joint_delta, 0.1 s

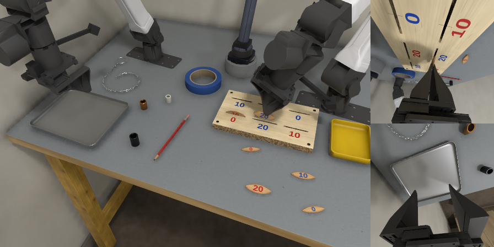R joints 1 26 74 82 90 3, 397 -295 115, -3 -1 -100, 5 100 -1, 75. L joints 32 -27 142 43 67 -48, 215 157 51, 7 -51 -86, 99 10 2, 3. Camera 793 268 568, -61 -38 -70, -49 87 -5

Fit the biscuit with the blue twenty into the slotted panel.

L493506500500500486497
